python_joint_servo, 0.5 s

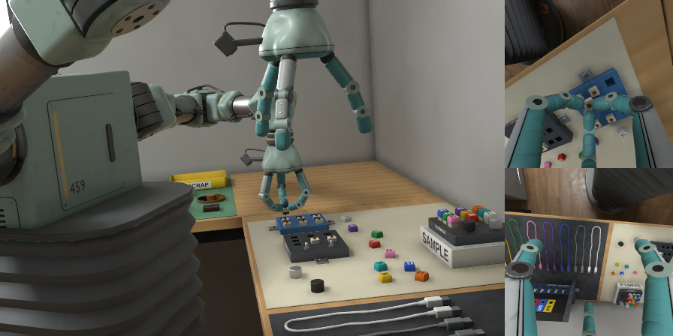R joints 116 15 -86 89 -108 124 124, 452 -18 286, 0 0 -100, 0 100 0, 142, tips 0 -82 147, 71 41 147, -71 41 147. L joints 111 101 -112 133 -131 113 111, 256 458 47, 0 0 -100, -43 90 0, 14, tips 0 14 132, 14 -8 133, -13 -7 133. Torso joints 279. Base. Camera 662 -716 374, -37 91 -18, 93 36 -9
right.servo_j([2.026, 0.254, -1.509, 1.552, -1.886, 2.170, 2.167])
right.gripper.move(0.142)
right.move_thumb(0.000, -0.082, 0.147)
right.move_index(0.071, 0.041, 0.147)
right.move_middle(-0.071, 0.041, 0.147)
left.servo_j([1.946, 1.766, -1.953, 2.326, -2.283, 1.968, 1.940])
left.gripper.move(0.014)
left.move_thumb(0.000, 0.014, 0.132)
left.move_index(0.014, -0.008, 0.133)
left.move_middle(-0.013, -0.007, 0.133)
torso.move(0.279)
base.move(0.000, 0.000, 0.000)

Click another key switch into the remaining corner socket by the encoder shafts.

right.servo_j([2.027, 0.253, -1.508, 1.552, -1.886, 2.171, 2.168])
left.servo_j([1.888, 1.342, -2.025, 2.416, -2.157, 1.708, 2.554])
left.gripper.move(0.000)
left.move_thumb(0.000, -0.002, 0.119)
left.move_index(-0.010, 0.005, 0.111)
left.move_middle(0.010, 0.005, 0.112)
